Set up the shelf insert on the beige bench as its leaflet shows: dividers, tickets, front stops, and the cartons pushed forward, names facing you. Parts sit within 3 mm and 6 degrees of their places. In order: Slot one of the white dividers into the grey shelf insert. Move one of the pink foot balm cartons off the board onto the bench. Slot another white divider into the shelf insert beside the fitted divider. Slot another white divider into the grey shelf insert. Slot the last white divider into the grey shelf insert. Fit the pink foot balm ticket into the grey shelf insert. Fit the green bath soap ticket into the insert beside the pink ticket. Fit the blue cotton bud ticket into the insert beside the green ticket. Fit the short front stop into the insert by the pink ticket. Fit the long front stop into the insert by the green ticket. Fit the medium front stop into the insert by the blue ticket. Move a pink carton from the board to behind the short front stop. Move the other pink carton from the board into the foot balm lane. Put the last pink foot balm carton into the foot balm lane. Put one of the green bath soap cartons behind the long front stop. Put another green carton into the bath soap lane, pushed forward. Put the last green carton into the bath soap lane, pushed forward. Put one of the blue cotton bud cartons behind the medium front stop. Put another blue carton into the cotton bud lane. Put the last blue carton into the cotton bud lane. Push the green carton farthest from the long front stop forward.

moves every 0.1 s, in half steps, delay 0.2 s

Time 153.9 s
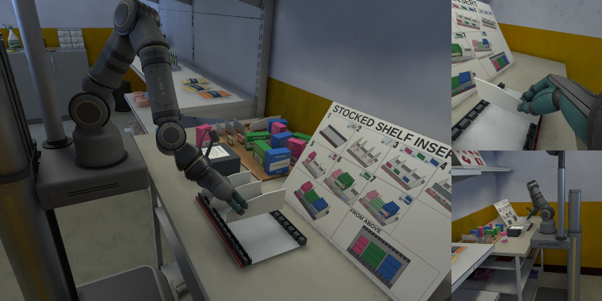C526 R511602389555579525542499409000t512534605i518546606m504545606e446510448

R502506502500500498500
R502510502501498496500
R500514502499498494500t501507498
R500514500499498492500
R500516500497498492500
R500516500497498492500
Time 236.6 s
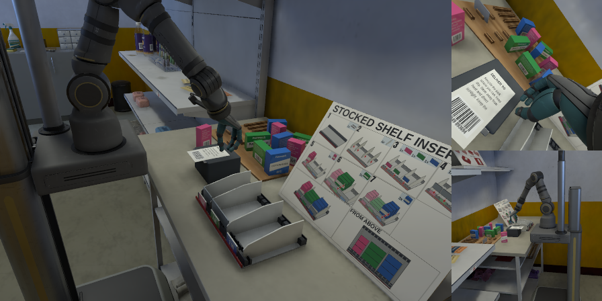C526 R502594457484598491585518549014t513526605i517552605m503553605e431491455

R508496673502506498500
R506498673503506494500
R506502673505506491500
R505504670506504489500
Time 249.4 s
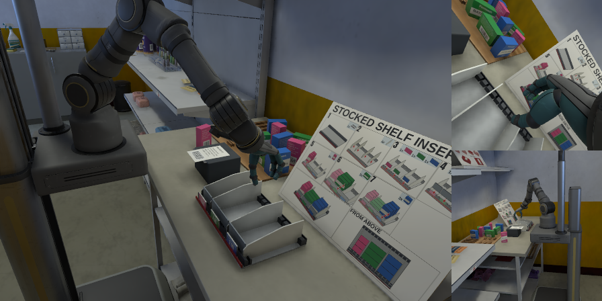C526 R529594415507600495583497556044t512511604i517568605m504567605e452504438

R575472646489482494500
R575476646491480495500e518512561
R574480648491480493500
R577484646491480493500
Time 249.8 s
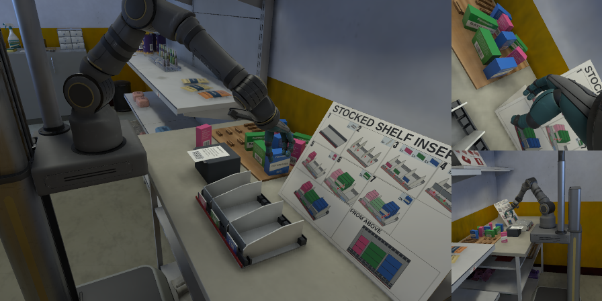C526 R542589439511599489576499565044t512511604i517568605m504567605e454504447

R575488646489482492500
R573496643489482492500
R568506635491482493500
R558522617493484493500
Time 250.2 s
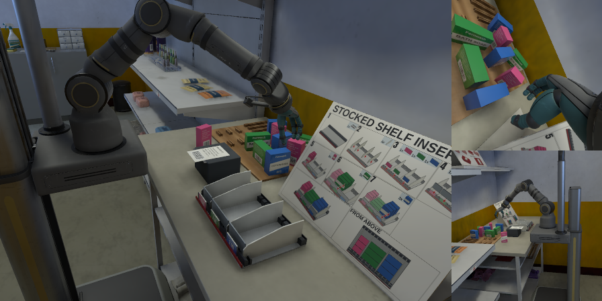C526 R552587459515598485570500572044t512511604i517568605m504567605e458509456

R546534589495488493500
R529530554
R514518528
hold
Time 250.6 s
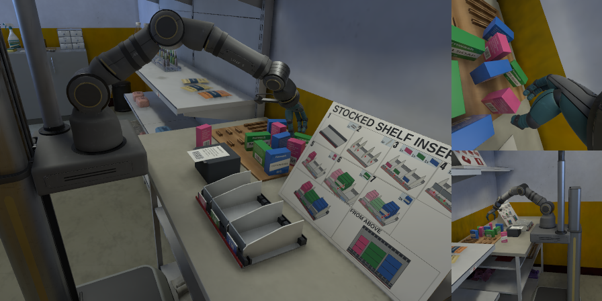C526 R560591475519597483564501577044t512511604i517568605m504567605e463518462

hold
hold
hold
hold
hold
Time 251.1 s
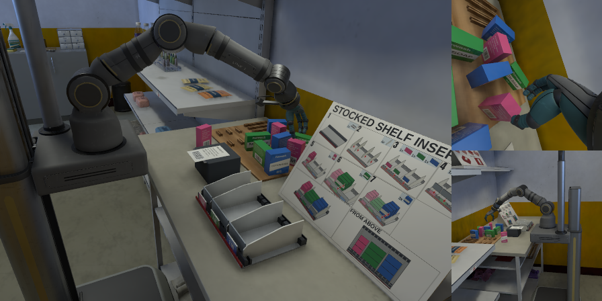C526 R561592476520597483564500577044t512511604i517568605m504567605e464518463

R500498498
R501498496
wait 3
R498518500
R498536498500498500500
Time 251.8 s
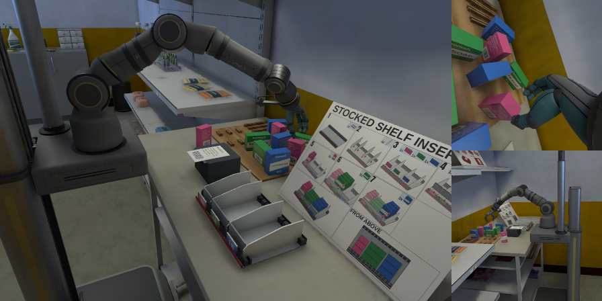C526 R561592476520597483564500577044t512511604i517568605m504567605e464518462

R498548498
R498546498t500503500i500497500m500497500
R498534500t500506500i500495500m500495500
R500520500m500495500
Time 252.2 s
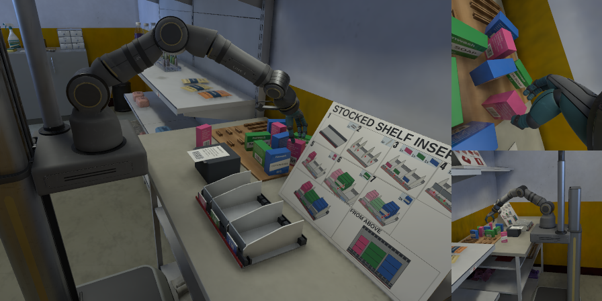C526 R560599476520597483563500578042t512512604i517566605m504566605e465520462

Rt500505500i500495500m500495500
R500504500t500504500i500496500m500495500
Rt500504500i500496500m500495500
Ri500496500m500495500
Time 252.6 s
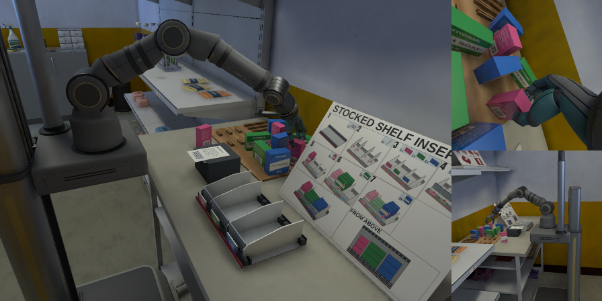C526 R561600476520597483563500578031t512517604i517561605m504561605e466521461

Rt500504500i500496500m500499500
Rt500499500i500496500
Rt501503500i500499500m500498499
R500498498t501507499i500497499m500496499
